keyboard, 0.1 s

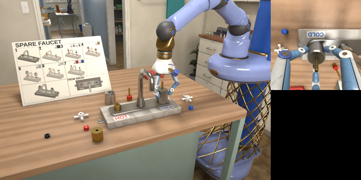R 111 367 793, -1 100 0, -99 -1 14, 48, tips 0 -31 146, 29 16 146, -28 16 147. Base. Camera 1290, 0 41 91, 100 1 0

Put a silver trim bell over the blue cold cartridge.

> r8 z3 index 1 0 0 middle -2 1 0
